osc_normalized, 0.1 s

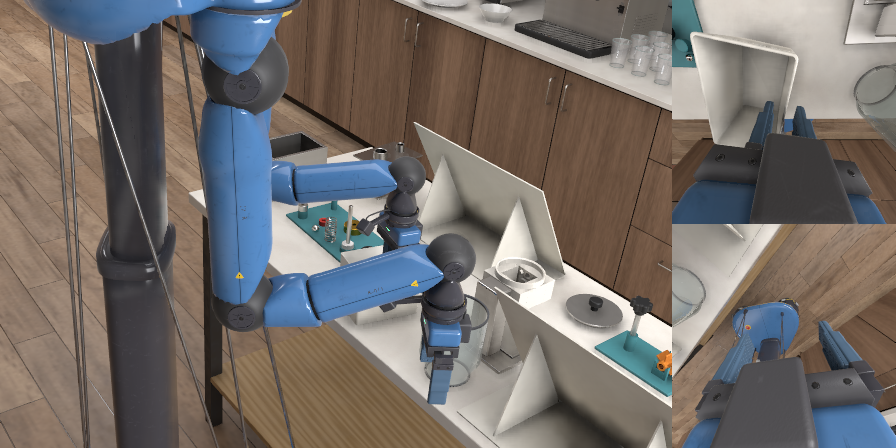R 389 -214 182, 0 0 -100, 0 -100 0, 94. L 363 184 123, -1 2 -100, 38 -93 -3, 30. Base. Camera 151 -1296 1067, 5 87 -49, 100 -2 6

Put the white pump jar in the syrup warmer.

[0.000, 0.000, 0.000, 0.000, 0.000, 0.000, -1.00, 0.000, 0.000, 0.000, 0.000, 0.000, 0.000, 1.00, 0.000, 0.000, 0.000]
